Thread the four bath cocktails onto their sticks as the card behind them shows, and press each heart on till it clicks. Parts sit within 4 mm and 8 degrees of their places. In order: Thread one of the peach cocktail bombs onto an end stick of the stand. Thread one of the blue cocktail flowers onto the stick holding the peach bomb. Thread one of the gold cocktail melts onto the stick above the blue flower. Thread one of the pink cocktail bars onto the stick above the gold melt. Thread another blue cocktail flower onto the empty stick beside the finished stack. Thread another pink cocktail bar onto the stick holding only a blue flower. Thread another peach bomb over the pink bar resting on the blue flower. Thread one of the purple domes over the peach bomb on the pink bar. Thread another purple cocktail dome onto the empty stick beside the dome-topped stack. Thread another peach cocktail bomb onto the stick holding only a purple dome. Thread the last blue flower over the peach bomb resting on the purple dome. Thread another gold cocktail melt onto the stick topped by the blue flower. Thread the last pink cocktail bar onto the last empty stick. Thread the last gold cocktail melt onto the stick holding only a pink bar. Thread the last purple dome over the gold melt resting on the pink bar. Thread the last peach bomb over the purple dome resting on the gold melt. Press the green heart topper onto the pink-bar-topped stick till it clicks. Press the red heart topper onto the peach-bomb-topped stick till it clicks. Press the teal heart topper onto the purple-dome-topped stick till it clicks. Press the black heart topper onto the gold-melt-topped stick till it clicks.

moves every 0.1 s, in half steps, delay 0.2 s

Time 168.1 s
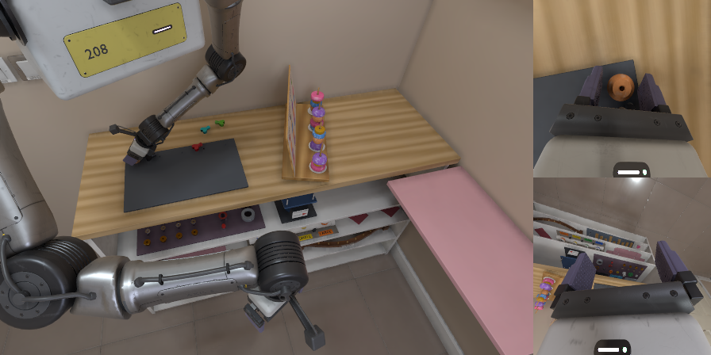C550 R509655295500600500427500432094e427607288 L381704443433574505508500600056e472625471

hold
L500500500500500500483
hold
hold
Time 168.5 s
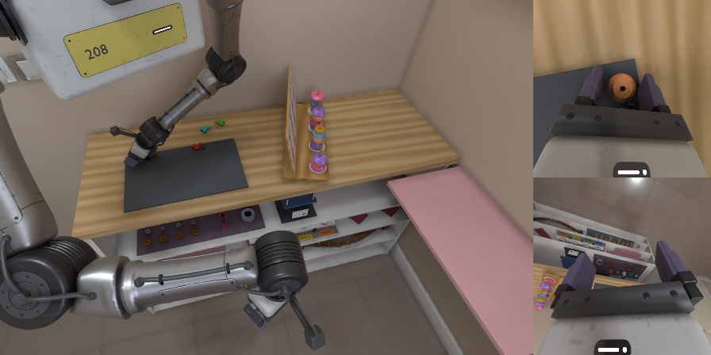C550 R509655295500600500427500432094e427607288 L381705442433574505508500600056e473625470

hold
hold
hold
hold
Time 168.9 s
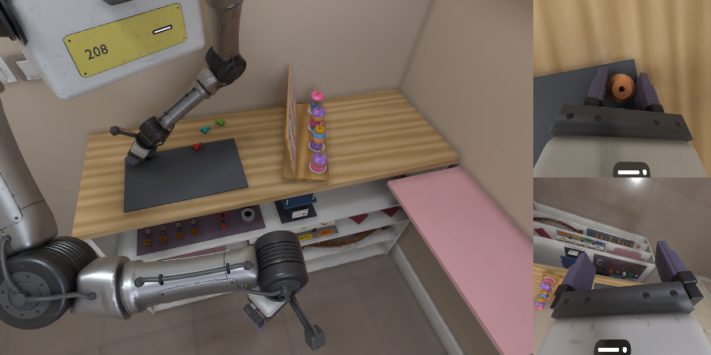C550 R509655295500600500427500432094e427607288 L381705442433574505508500600042e473625470

L500500500500500500497
L500500500500500500497
L500500500500500500497
L500500500500500500497
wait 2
L504472501
L514444500
L552436499
L588444495e590478532
L615452491e610476524
